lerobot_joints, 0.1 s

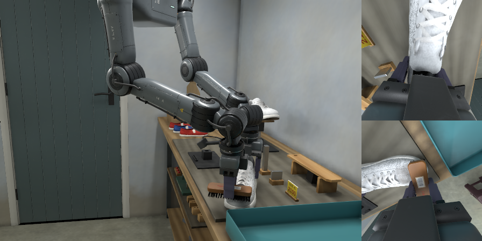R joints -4 -7 9 84 -8 -80 -5, 392 -215 84, -1 14 -99, 6 -99 -14, 35. L joints 12 -6 -35 59 -8 -73 -44, 407 -3 61, 0 0 -100, -100 -5 0, 64. Torso joints 727. Base. Camera 542 -1048 463, -34 92 -21, 94 35 2
{"right_j1.pos": -4.0, "right_j2.pos": -7.4, "right_j3.pos": 9.5, "right_j4.pos": 83.5, "right_j5.pos": -8.3, "right_j6.pos": -80.2, "right_j7.pos": -5.1, "right_grip.pos": 37, "left_j1.pos": 12.5, "left_j2.pos": -5.7, "left_j3.pos": -35.1, "left_j4.pos": 59.1, "left_j5.pos": -8.5, "left_j6.pos": -72.6, "left_j7.pos": -43.7, "left_grip.pos": 68, "t1.pos": 726.7, "forward.pos": 0.0, "left.pos": 0.0, "turn_left.pos": 0.0}

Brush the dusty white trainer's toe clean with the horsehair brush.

{"right_j1.pos": -3.5, "right_j2.pos": -7.1, "right_j3.pos": 11.5, "right_j4.pos": 83.7, "right_j5.pos": -9.3, "right_j6.pos": -81.1, "right_j7.pos": -6.1, "right_grip.pos": 27, "left_j1.pos": 12.4, "left_j2.pos": -5.7, "left_j3.pos": -35.1, "left_j4.pos": 59.2, "left_j5.pos": -8.5, "left_j6.pos": -72.5, "left_j7.pos": -43.8, "left_grip.pos": 62, "t1.pos": 726.5, "forward.pos": 0.0, "left.pos": 0.0, "turn_left.pos": 0.0}
